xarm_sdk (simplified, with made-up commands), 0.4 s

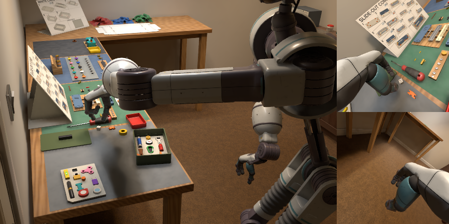R 74 -416 514, 0 -1 -100, 50 -86 1, 60, tips 21 18 153, 30 98 155, 6 98 154. L 777 -218 921, 0 2 -100, -100 6 0, 13, tips 21 -35 153, 24 -82 155, 9 -54 93. Base. Camera 362 1173 1676, 7 -89 -45, -100 -9 2
right.set_servo_cartesian([74.4, -415.8, 514.5, 179.5, 0.2, 30.1])
right.set_gripper_position(427)
right.move_thumb(21.5, 17.9, 153.1)
right.move_index(29.7, 98.0, 154.7)
right.move_middle(5.9, 98.3, 154.2)
left.set_servo_cartesian([777.3, -218.1, 921.3, 179.7, 0.9, -93.2])
left.set_gripper_position(90)
left.move_thumb(20.9, -35.1, 153.4)
left.move_index(23.5, -81.9, 155.2)
left.move_middle(8.8, -54.4, 92.8)
base.move(0.0, 0.0, 0.0)

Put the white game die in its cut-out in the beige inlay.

right.set_servo_cartesian([74.3, -415.4, 514.9, 179.5, 0.2, 30.1])
right.set_gripper_position(429)
right.move_thumb(22.1, 17.6, 153.1)
right.move_index(29.7, 98.1, 154.7)
right.move_middle(5.9, 98.4, 154.3)
left.set_servo_cartesian([780.6, -218.8, 916.3, 180.4, 0.9, -93.0])
left.set_gripper_position(93)
left.move_thumb(20.9, -35.2, 153.4)
left.move_index(23.5, -82.1, 155.2)
left.move_middle(8.8, -54.4, 92.5)
base.move(0.1, 0.2, 0.0)
